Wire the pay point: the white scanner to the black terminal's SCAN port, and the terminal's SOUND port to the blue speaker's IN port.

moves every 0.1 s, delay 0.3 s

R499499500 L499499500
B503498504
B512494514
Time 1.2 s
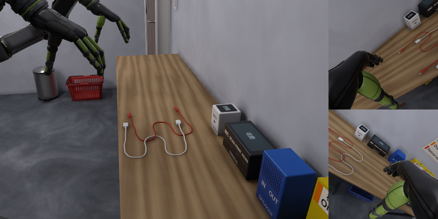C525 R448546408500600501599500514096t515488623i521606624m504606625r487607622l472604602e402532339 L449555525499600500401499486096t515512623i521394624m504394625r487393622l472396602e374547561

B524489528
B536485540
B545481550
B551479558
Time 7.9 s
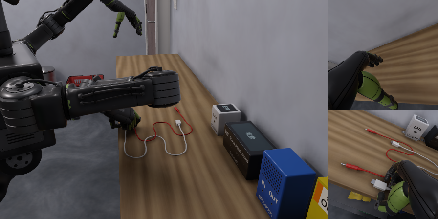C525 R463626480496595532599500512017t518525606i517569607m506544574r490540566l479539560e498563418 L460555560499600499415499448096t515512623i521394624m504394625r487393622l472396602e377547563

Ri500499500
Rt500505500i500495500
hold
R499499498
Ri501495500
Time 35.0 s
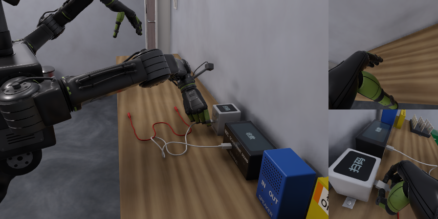C525 R539618474539592500508497400006t518532607i518561609m506545563r490543556l478542551e491554433 L460555560499600499415499448096t515512623i521394624m504394625r487393622l472396602e377547563

hold
R501498499500498501500
R501498499499496501500
R502498498499495501500
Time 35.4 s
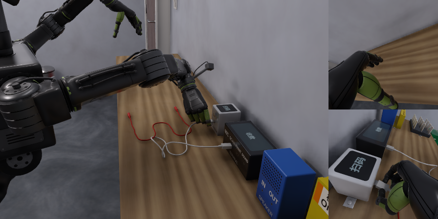C525 R539618475539592500508497400006t518532607i518561609m506545563r490543556l478542551e491554434 L460555560499600499415499448096t515512623i521394624m504394625r487393622l472396602e377547563

R502499498499495501500
R502498498499495501500
R503498498499496501500
hold
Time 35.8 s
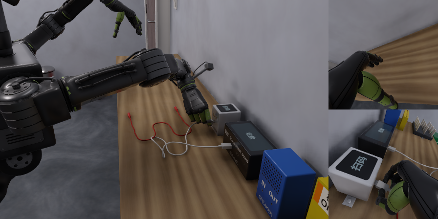C525 R539618474537593501514495401006t518532607i518561609m506545563r490543556l478542551e491553432 L460555560499600499415499448096t515512623i521394624m504394625r487393622l472396602e377547563

hold
R504498499
R506498499500501500500t501521487
R508498499
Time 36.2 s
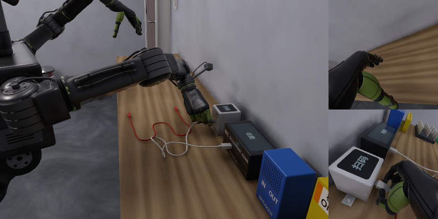C525 R539618474536593501517494402006t518532607i518561609m506545563r490543556l478542551e492553432 L460555560499600499415499448096t515512623i521394624m504394625r487393622l472396602e377547563

R510497500500502499500
R511497500
R511497501
hold
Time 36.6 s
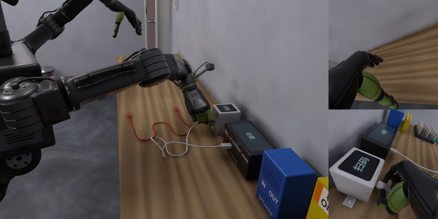C525 R540618474536593500515494401005t515533606i518561609m506545563r490543556l478542551e491554433 L460555560499600499415499448096t515512623i521394624m504394625r487393622l472396602e378547563

hold
R504498500
hold
hold
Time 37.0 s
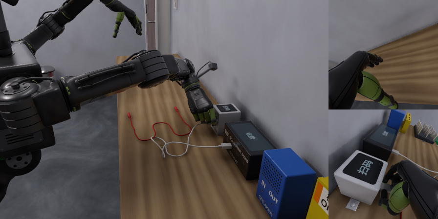C525 R542618474536593499514494401005t513533606i518561609m506545563r490543556l478542551e490555434 L460555560499600499415499448096t515512623i521394624m504394625r487393622l472396602e378547563

R502498500t507520488
R500499500501498500500
R497499499
R496499499500498500500
R496499499
hold
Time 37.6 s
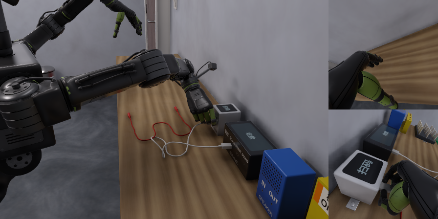C525 R542618474536593501516494401005t514533606i518561609m506545563r490543556l478542551e491553433 L461555560499600499415499448096t515512623i521394624m504394625r487393622l472396602e378547563

hold
hold
hold
hold
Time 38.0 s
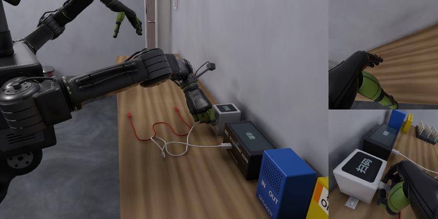C525 R541618474536593500517494402005t517533607i518560609m506545563r490543556l478542551e491553432 L460555560499600499415499448096t515512623i521394624m504394625r487393622l472396602e377547563

hold
Rt503517491i503483488
Rt501506498i501493497
R499499499t500499500i500501500
Rt500496501i499503500
Rt499494501i499505500
Rt499491501i498510499m500499505r500498503l501498502
Rt500495500i499508499m500499506r501497504l500499503
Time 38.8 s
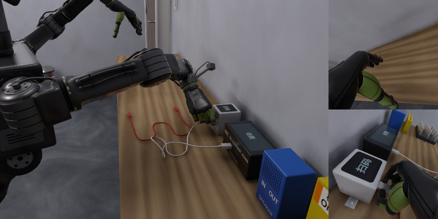C525 R541618474536593500517494402008t517531607i518562609m506545563r490543556l478542551e491553432 L460555560499600499415499448096t515512623i521394624m504394625r487393622l472396602e377547563

Rt500498499i499504499m500500506r500499505l501498506
Rm500500506r500499503
Rm500500505r500500502l500500502
R501499498m500499504r500500502l500500502
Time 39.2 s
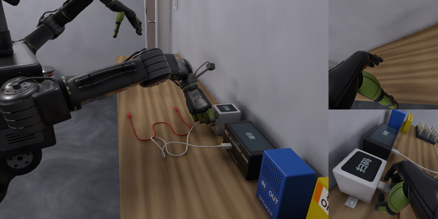C525 R541618474536593500517494402019t516524608i517571608m506544568r490540560l478540554e491553432 L460555560499600499415499448096t515512623i521394624m504394625r487393622l472396602e377547563

Ri500499500r500500502
Rm500500501r500500502
Rr500500502l501500501
Rr500500502l501500501
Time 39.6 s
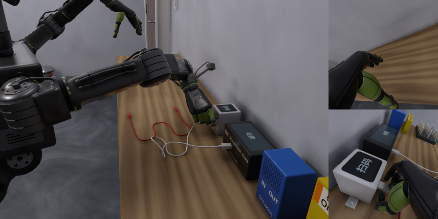C525 R541618474536593500517494402018t516524607i517570608m506543574r490541563l478540558e491553432 L460555560499600499415499448096t515512623i521394624m504394625r487393622l472396602e377547563

R498497499i500499499r500500502
R492489498t501501500
R485480496500499500500
R475474494501495500500
R465472493501489501500
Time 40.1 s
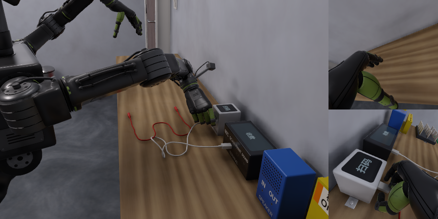C525 R540616474536593500517494402017t516524607i517569607m506544574r490540565l479539559e491552432 L460555560499600499415499448096t515512623i521394624m504394625r487393622l472396602e377547563

R458475494500481501500
R455481497500475501500
R454489505501473502500
R455496513500472502500
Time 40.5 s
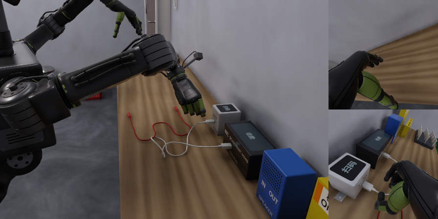C525 R526605472535593507533495406016t517525607i517568607m506544574r490540566l479539559e493539422 L460555560499600499415499448096t515512623i521394624m504394625r487393622l472396602e377547563

R456501519500472502500
R457503522500472502500e494492507
R458504523500472501500
R459504523500472501500
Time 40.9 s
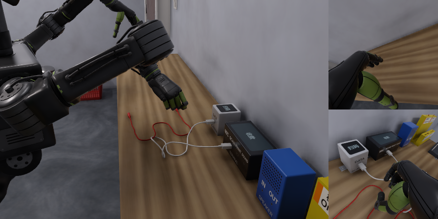C525 R507603477528594521568496427016t517525607i517568607m506544574r490540566l479539559e492532417 L460555560499600499415499448096t515512623i521394624m504394625r487393622l472396602e377547563

R458505523500472502500
R458505523500472502500
R460509522500473502500
R462513522500473501500
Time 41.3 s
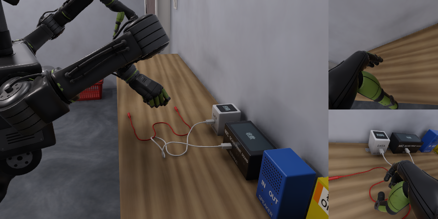C525 R488605488515594530592497461016t517525607i517568607m506544574r490540566l479539559e489531422 L460555560499600499415499448096t515512623i521394624m504394625r487393622l472396602e377547563

R465520520500473501500
R469525517500474501500
R477524513500479501500
R484518508500484501500
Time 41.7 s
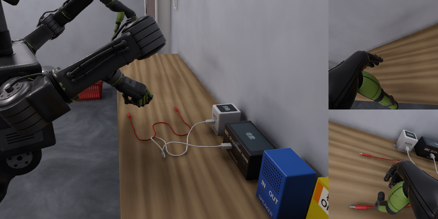C525 R471611498501595532600499501016t517525607i517568607m506544574r490540566l479539559e487533428 L460555560499600499415499448096t515512623i521394624m504394625r487393622l472396602e377547563

R492509503
R497502500
R500499499500500500500
hold
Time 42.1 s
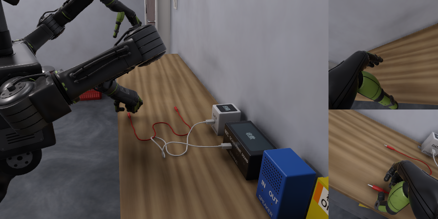C525 R463619502492595531597500525016t517525607i517568607m506544574r490540566l479539559e488538431 L460555560499600499415499448096t515512623i521394624m504394625r487393622l472396602e377547563

hold
R502506497501500500500
R504512497
R503514497
R501511498
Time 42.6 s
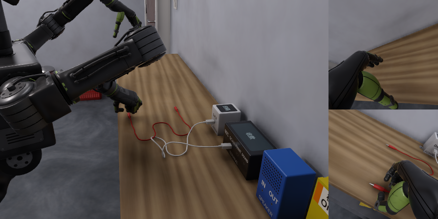C525 R463620502492595531597500525016t517525607i517568607m506544574r490540566l479539559e488539431 L460555560499600499415499448096t515512623i521394624m504394625r487393622l472396602e377547563

R500509498
R500506499
R500503499e502506500
Re502506500
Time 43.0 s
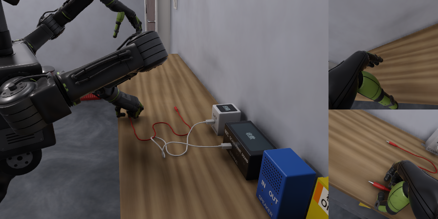C525 R464625501492595531597500525016t517525607i517568607m506544574r490540566l479539559e489543432 L460555560499600499415499448096t515512623i521394624m504394625r487393622l472396602e377547563

hold
hold
Rt500504500i501496500
hold
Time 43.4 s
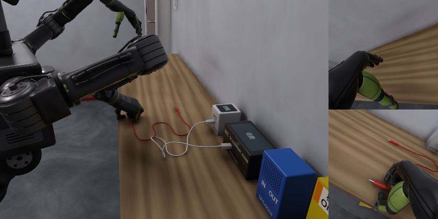C525 R464626501492595532597500525016t518526606i517568607m506544574r490540566l479539559e490544432 L460555560499600499415499448096t515512623i521394624m504394625r487393622l472396602e377546563

Ri501496500
Rt500503500i500496500
Ri500496501
Rt499502501i500496501
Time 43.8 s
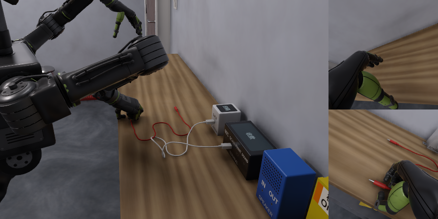C525 R464627501491595532597500525012t518528606i518565607m506544574r490540566l479539559e490545432 L460555560499600499415499448096t515512623i521394624m504394625r487393622l472396602e377546563

Rt499503500i500495500
Rt499503500i500495500
Rt500504500i501495500
Ri501495500
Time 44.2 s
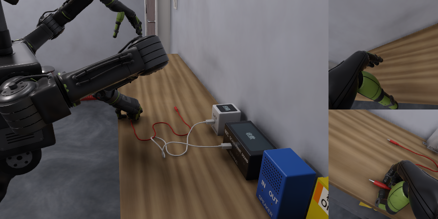C525 R464627501492594532597500525007t518530606i518561608m506544574r490540566l479539559e490544432 L460555560499600499415499448096t515512623i521394624m504394625r487393622l472396602e377546563

R499501499t500503501i501495500
Rt500500499i500498499
Rt500504498i500496497m500500498r500500498l500500498
R500501499t501507496i501493495m500500497r500500497
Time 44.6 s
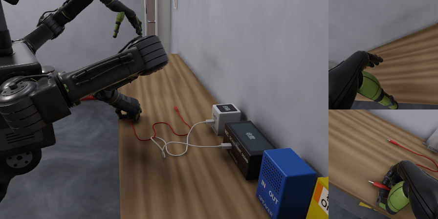C525 R464627501492594532597500525001t518534606i519556608m506544574r490540566l479539559e490545432 L460555560499600499415499448096t515512623i521394624m504394625r487393622l472396602e377546563

Rt501508496m500500497l501500497
R500500498t501509497i502491496m500500497r500500497
Rm500500497r500500497l501501498
Rm500500497l500500498
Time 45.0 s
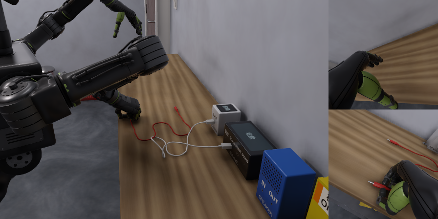C525 R464627502492595532597500525000t518535605i519555607m506544572r490540563l479539557e490545432 L460555560499600499415499448096t515512623i521394624m504394625r487393622l472396602e377546563

Rt500508496m500500497r500500497l500500498
R500498499t501510495i501490494m500500497l500500498
R500491499t501513493i501488492m500500497r500501497l500501498
R500483498t501511494i499489493m500500497l500501498
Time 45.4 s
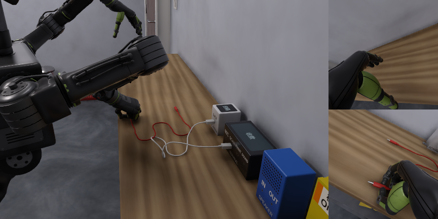C525 R464627501492595532597500525000t518535606i521555608m506544568r490540561l479540555e490545432 L460555560499600499415499448096t515512623i521394624m504394625r487393622l472396602e377546563

R502479493501501500500t502507496i495494496m500500497r500501498l500501498
R505478488500503500500t502505497i499495497m500501498
R511476481500508500500t502506497r500501499l500501499
R516473473500514500500m500501499
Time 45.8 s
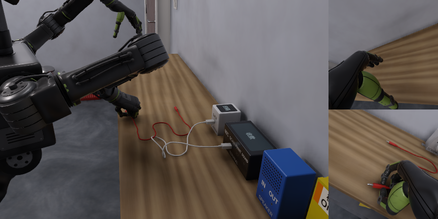C525 R464622501492595532597500525000t517535606i519554608m506544565r490541558l479541552e490541429 L460555560499600499415499448096t515512623i521394624m504394625r487393622l472396602e377546563

R520474464500518500500r499501499
R523479458500520500500t501507496i501493496r499501499
R526486454500521500500t501509496i502492496e505489468
R528493453500522500500t501510495i502491495e505493468
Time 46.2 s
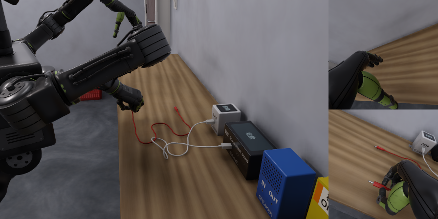C525 R470612492497594533600500510000t518535606i519555608m506545563r490542556l478542551e492534420 L460555560499600499415499448096t515512623i521394624m504394625r487393622l472396602e377546563

R528497452500522500500t501511494i502489494r500501500
R528499452499521500500t502513493i502488492
R528499453499521500500
R528500453500522500500i501488492
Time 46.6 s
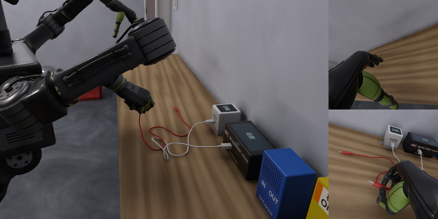C525 R481607476506594533598500483000t518535606i520555608m506545562r490542556l478542551e494531409 L460555560499600499415499448096t515512623i521394624m504394625r487393622l472396602e377546563

R528500453500521500500e500503463
R528499453499521500500
R528499453499521500500
R528500453500521500500
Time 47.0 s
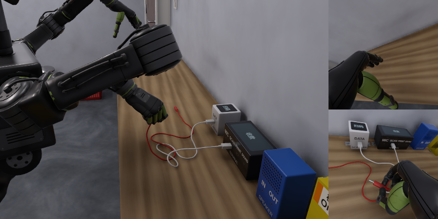C525 R495607453516594529586501449000t518535606i519554608m506545562r490543556l478542551e496533388 L460555560499600499415499448096t515512623i521394624m504394625r487393622l472396602e377547563

R528499453500521500500
R527499454499521499500t501511494i501489493
R527499454499521499500t501510495i501491494e491508471
R528501455499521500500t501511494i501489493e491508473
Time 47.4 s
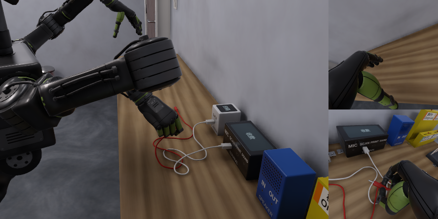C525 R508607433524595522566501425000t518535606i520554608m506545562r490543556l478542551e494537370 L460555560499600499415499448096t515512623i521394624m504394625r487393622l472396602e377547563

R529507459500521500500t501510495i500490494e494511480
R530515465500521499500t501511494
R525521480499517499500t502512493i503489493
R519523494499513500500t502513493i503488492
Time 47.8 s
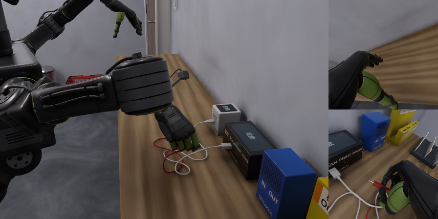C525 R521608413529595513540500408000t518535606i519554608m506545562r490543556l478542551e491541358 L460555560499600499415499448096t515512623i521394624m504394625r487393622l472396602e377547563

R515518502500507500500
R512510503500502499500t501512494i502489493
R507503502t501510495i502490494
Rt500506497i501494497r500500499
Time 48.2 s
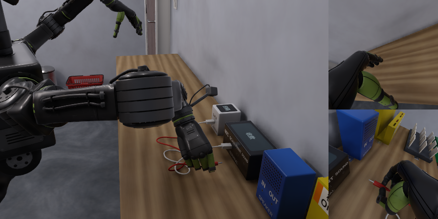C525 R531616406531595506519500402000t519535606i519554608m506545562r490543556l478542551e493544361 L461555559499600499415499448096t515512623i521394624m504394625r487393622l472396602e377547563

Rt500505497
hold
Rt501506497i500495497
hold
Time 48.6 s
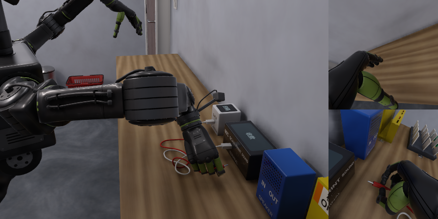C525 R535619407532595505517500401000t518535606i521555608m506545562r490543556l478542551e494545363 L461555560499600499415499448096t515512623i521394624m504394625r487393622l472396602e377547563

hold
R498499500
hold
hold
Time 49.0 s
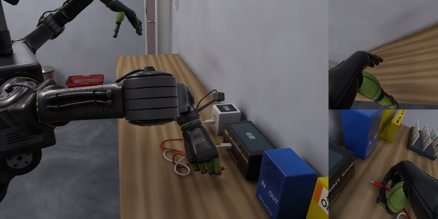C525 R535619407532595505517500401000t519535606i519555608m506545562r490543556l478542551e494545363 L461555560499600499415499448096t515512623i521394624m504394625r487393622l472396602e377547563

hold
R508497503
R516496506
R518497507
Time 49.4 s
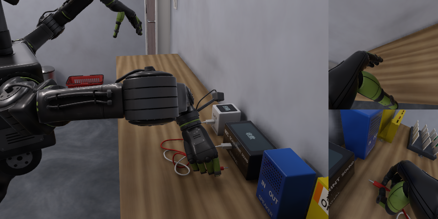C525 R534619407532595505517500401000t519535606i519555608m506545562r490543556l478542551e494545363 L461555560499600499415499448096t515512623i521394624m504394625r487393622l472396602e377547563

R516497505
R512497503
R509498501
R507499500
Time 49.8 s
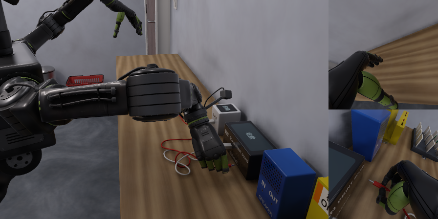C525 R542618410532595505517500401000t519535606i519555608m506545562r490543556l478542551e496545367 L461555560499600499415499448096t515512623i521394624m504394625r487393622l472396602e377547563

R505499501
R504499501e502505502
R503499500e502508500
R504499499
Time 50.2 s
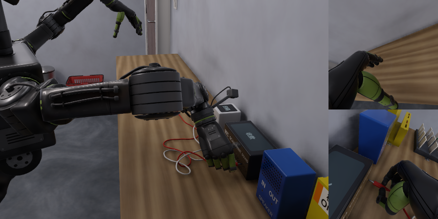C525 R545618410532595505517500401000t519535606i519555608m506545562r490543556l478542551e496545369 L461555560499600499415499448096t515512623i521394624m504394625r487393622l472396602e377547563

R505498498
hold
Rt501507497i502493496
R501499500t501508496i502491495
